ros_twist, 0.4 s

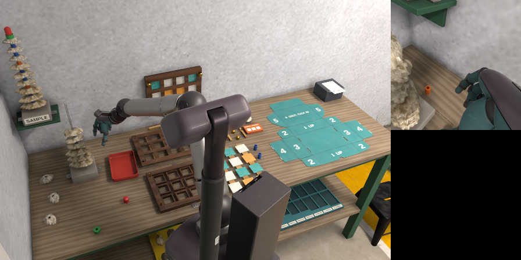R 716 73 138, 2 39 -92, 100 -6 -1, 44, tips 15 6 124, 15 86 125, 6 44 74, -10 40 66, -21 39 59. Base. Camera -425 540 1152, 57 -52 -64, -67 -74 1

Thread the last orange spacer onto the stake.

twist: {linear: {x: 0.147, y: 0.080, z: -0.074}, angular: {x: 0.26, y: 0.02, z: 0.50}}
gripper: {position: 0.021}
thumb: {thumb_x: 0.000, thumb_y: 0.031, thumb_z: 0.001}
index: {index_x: 0.000, index_y: -0.029, index_z: 0.000}
middle: {middle_x: 0.000, middle_y: 0.000, middle_z: 0.000}
ring: {ring_x: 0.000, ring_y: 0.000, ring_z: 0.000}
little: {little_x: 0.000, little_y: 0.000, little_z: 0.000}
cmd_vel: {linear: {x: 0.000, y: 0.000}, angular: {z: 0.000}}
